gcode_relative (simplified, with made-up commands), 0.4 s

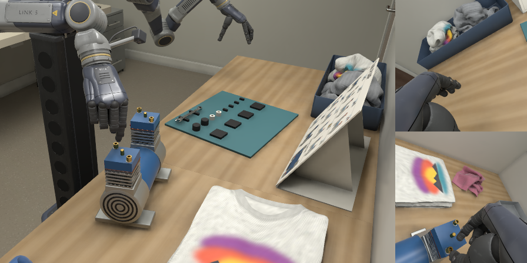R 429 -469 1016, 0 0 -100, 78 -63 0, 8, tips 15 31 124, 15 64 126, 7 43 74, -10 40 66, -22 40 59. L 374 447 975, 0 0 -100, -97 -26 0, 96, tips 15 12 123, 21 -106 124, 4 -106 125, -13 -107 122, -28 -104 102. Base. Camera 857 -1070 1425, -33 81 -49, 91 40 5

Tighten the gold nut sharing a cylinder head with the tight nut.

T1 G91 G1 X-0.5 Y0.3 Z2.6 A0.1 B-0.1 C16.7 S8.1
